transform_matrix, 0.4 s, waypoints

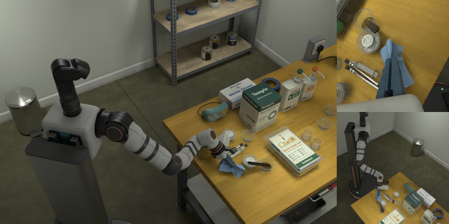R 299 -608 50, -1 -61 -79, -100 3 -1, 2. Camera -770 -603 1458, 68 19 -71, 25 -97 -2
matrix: -0.032 -0.999 -0.007 0.299 -0.791 0.029 -0.612 -0.608 0.611 -0.014 -0.791 0.050; gripper: 0.002

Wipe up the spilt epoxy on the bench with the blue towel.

matrix: -0.031 -1.000 -0.006 0.299 -0.790 0.028 -0.612 -0.607 0.612 -0.015 -0.791 0.048; gripper: 0.000
